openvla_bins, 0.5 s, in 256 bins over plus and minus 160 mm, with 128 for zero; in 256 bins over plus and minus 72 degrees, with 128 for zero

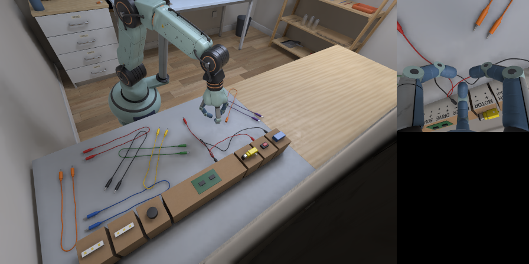R 71 -58 758, 7 70 71, 93 21 -31, 24, tips 0 -20 132, 17 10 132, -18 10 132. Base. Camera 636, 6 -63 -78

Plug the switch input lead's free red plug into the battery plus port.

87 114 127 147 77 80 43 128 128 128 128 128 128 128 128 128 128 128 128
